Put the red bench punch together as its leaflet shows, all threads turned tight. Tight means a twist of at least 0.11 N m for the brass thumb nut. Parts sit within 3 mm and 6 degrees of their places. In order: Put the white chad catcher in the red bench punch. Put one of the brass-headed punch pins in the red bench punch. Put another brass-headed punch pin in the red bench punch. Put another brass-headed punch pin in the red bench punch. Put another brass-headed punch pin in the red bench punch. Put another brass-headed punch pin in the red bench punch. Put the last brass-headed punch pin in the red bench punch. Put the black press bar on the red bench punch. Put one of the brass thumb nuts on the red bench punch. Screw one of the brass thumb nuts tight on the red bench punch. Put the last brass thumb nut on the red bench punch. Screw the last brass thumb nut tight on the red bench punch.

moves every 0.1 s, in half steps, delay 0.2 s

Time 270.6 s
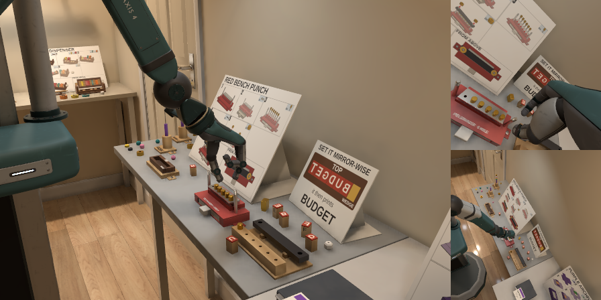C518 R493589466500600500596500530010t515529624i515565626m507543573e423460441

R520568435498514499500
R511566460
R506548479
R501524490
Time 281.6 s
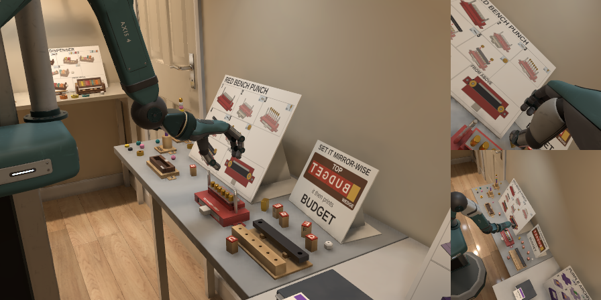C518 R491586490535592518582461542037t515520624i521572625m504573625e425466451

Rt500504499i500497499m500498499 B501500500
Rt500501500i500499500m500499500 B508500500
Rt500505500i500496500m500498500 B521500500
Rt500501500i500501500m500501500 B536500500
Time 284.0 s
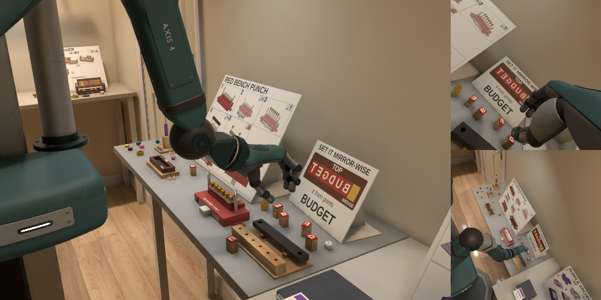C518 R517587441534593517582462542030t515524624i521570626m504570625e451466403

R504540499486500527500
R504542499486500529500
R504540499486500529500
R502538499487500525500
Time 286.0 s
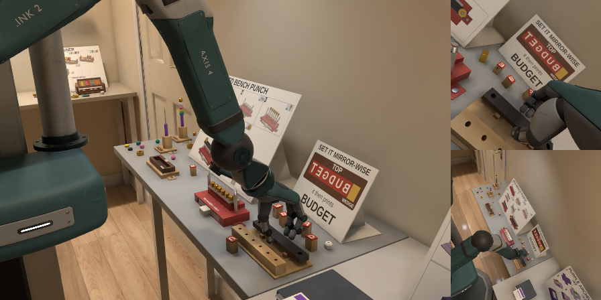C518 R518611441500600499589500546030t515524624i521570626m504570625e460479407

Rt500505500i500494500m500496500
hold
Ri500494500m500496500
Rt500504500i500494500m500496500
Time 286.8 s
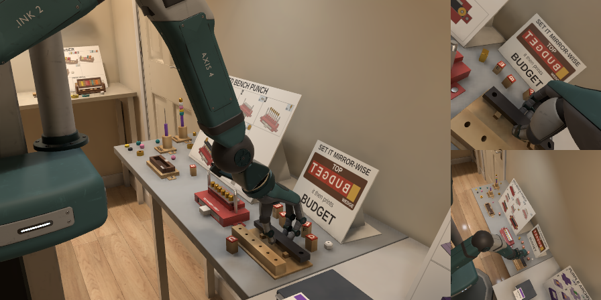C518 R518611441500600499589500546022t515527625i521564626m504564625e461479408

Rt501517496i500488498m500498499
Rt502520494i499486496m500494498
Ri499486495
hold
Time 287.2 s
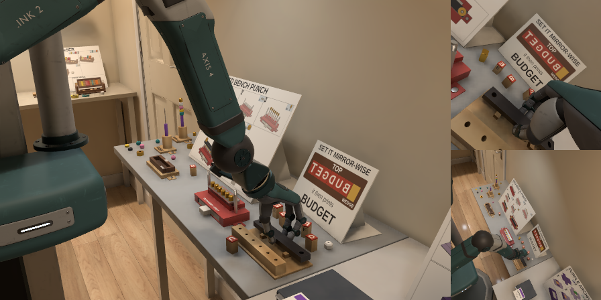C518 R518611441500600499589500546019t515529624i522562626m504564625e461479408

Ri499486495
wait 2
R500486500
R498472499
R493454496
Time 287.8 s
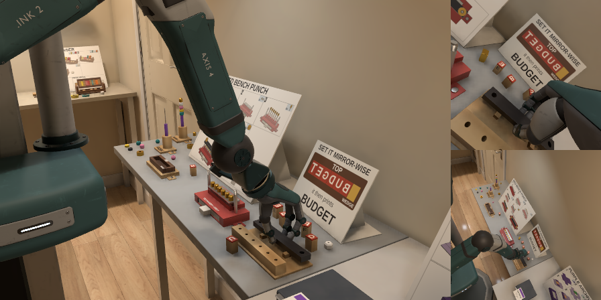C518 R518611441500600499589500546019t515529624i521562626m504563625e461479408

R486442492
R480434490
R478432490
R480442490
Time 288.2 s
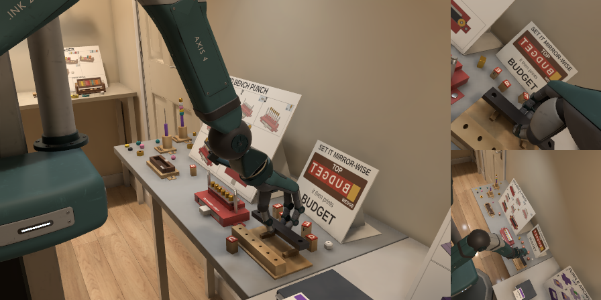C518 R517603440501600499589500546019t515529624i521562626m504563625e456472405

R486460492
R493478496
hold
hold
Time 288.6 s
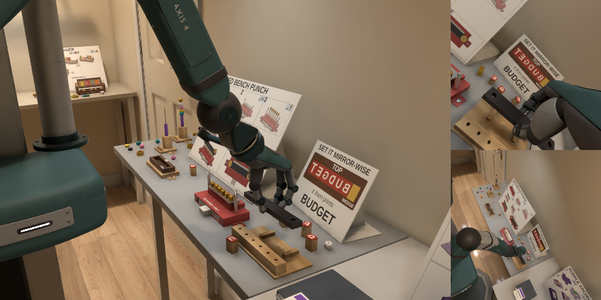C518 R513592438501600499589500546019t515529624i521562626m504563625e448463402

hold
B497500500
B487500500
B473500500
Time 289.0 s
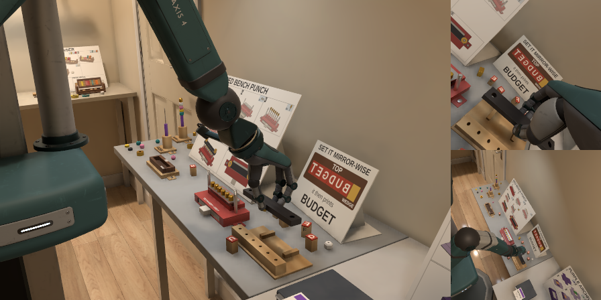C518 R513591438500600499589500546019t515529624i521562626m504563625e448463401

B459500500
B448500499
B440500499
B436500499
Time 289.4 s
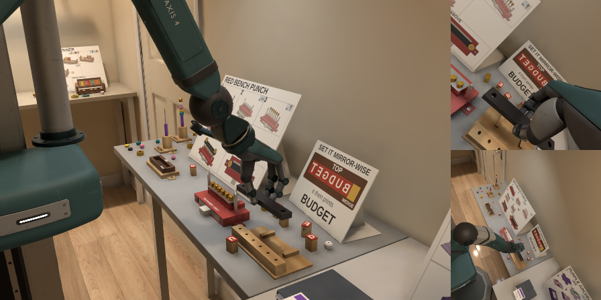C518 R508591446500600499589500546019t515529624i521562626m504563625e443463410

B436500500
B440500500
B448500500
B458500499
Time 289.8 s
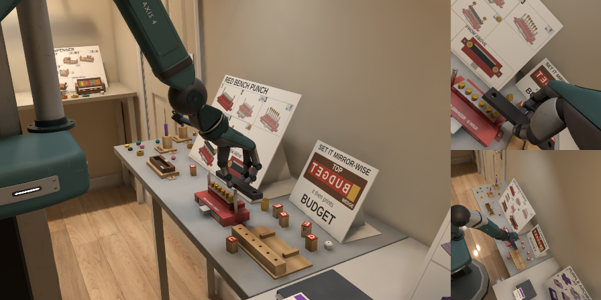C518 R496591469500600499589500546019t515529624i521562626m504563625e431463432

B471500499
Rt502518495i499485495 B486500500
hold
hold
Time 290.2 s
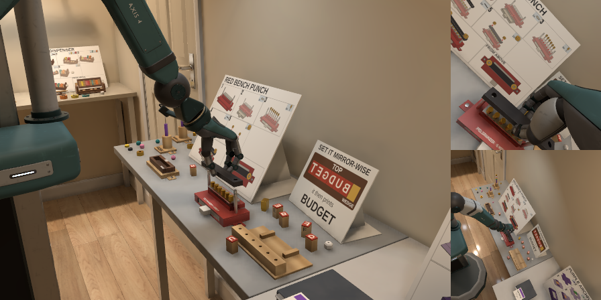C518 R487591485500600499589500546019t515529624i521562626m504563625e423463448

hold
hold
hold
hold
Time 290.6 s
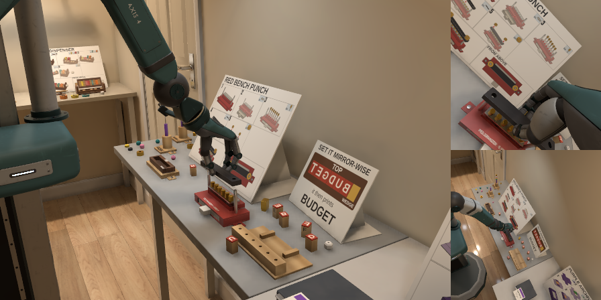C518 R487591485500600499589500546019t515528624i520562626m504563625e422463449

R502504501501500498500
R501510502502502499500
R503514503503502497500
R504512501
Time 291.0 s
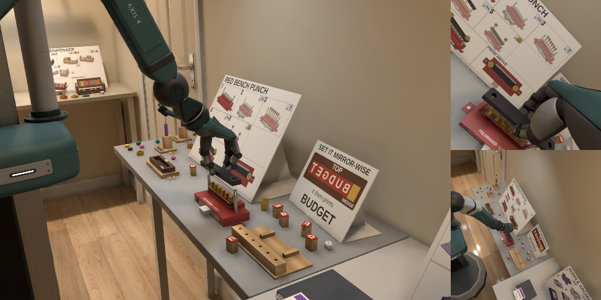C518 R487591485501600499589500546019t515528624i520562626m504563625e423463449

hold
R500502500
hold
hold
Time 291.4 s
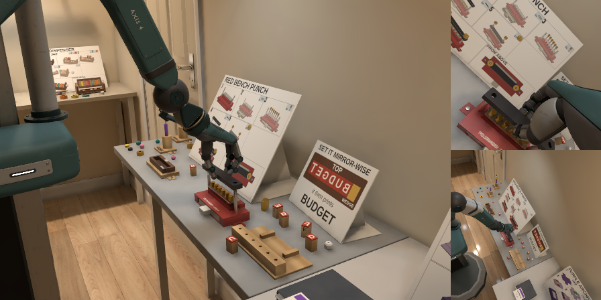C518 R488593486502600500589498546019t515528624i520562626m504563625e424465449

R500506500
R500512500501500498500
R500514500
R498512499
R498508499
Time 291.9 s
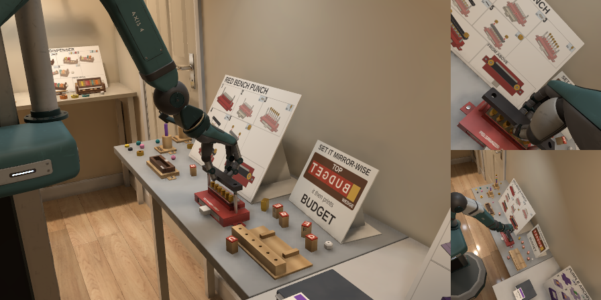C518 R488595486502600501589498546019t515528624i520562626m504563625e425466450

hold
hold
hold
R500510500
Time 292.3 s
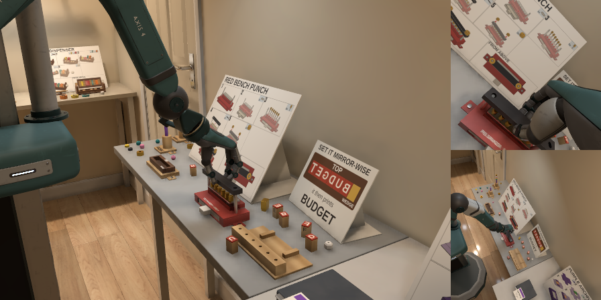C518 R488597486503600501589497546019t515528624i520562626m504563625e426467450

R500518500
R500520500
R500516500t502514496i500488496m500497499
Rt501505499i500496499m500499500
Rt500499500i500501500m500501500
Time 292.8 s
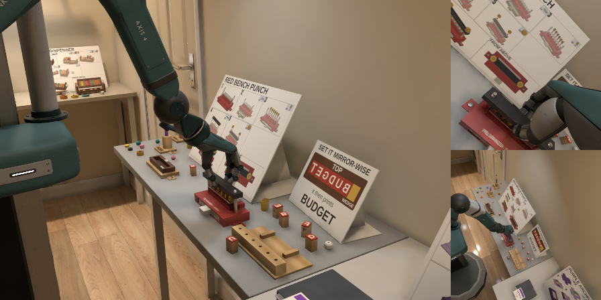C518 R488600486503600501589497546019t515528624i520562626m504563625e428469451

Rt500497500i499503500m500503500
Rt500495500i499505500m500505500
Rt500491500i500512499m500509500
Rt500495500i501510499
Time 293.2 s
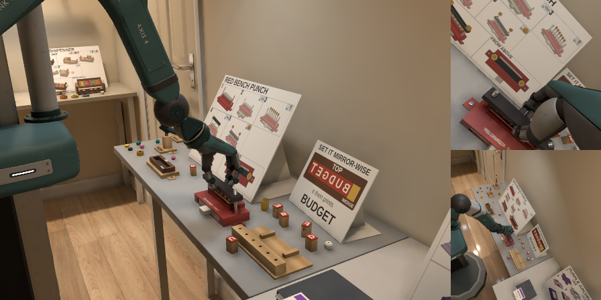C518 R488601486503600501589497546023t515526624i520564626m504564625e428469452

Ri501506500
Ri501501500
hold
R498498499
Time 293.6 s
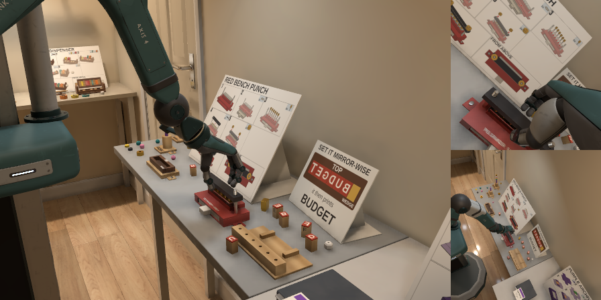C518 R488601486503600501589497546039t515520624i521574625m504573625e428469452

R498486499
R498474499502500499500
R496466499505500491500
R491466495509500482500
R491466495513500475500
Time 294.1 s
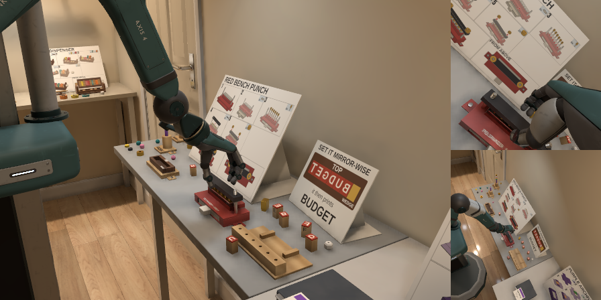C518 R488598486503600501589496545038t515520624i521573625m504573625e427468451

R489466493514500473500
R489468493513500475500
R489472495513500477500
R491480495510500480500
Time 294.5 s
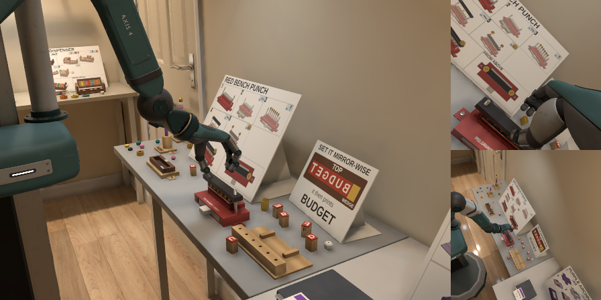C518 R487591485519598509587479545038t515520624i521573625m504573625e423464449

R494486498508500488500
R496494499504500495500
hold
R500500500
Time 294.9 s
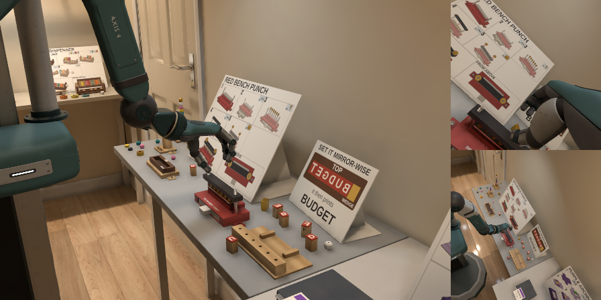C518 R486586484532593516583464542038t515520624i521573625m504573625e423463449

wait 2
Rt500497500i499505501m500496498
Rt500487502i498515502m501483488
Rt501476500i496525500m502471467
Rt501472498i495526497m502476458
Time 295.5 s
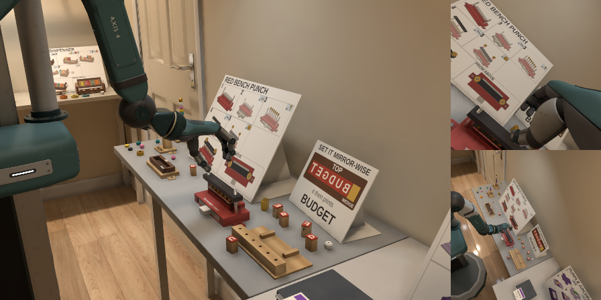C518 R486586485533593516583464542039t514520624i521574625m504572625e423463449

Rt501479497i496518497m502488464
Rm501498480
hold
Rm500500497
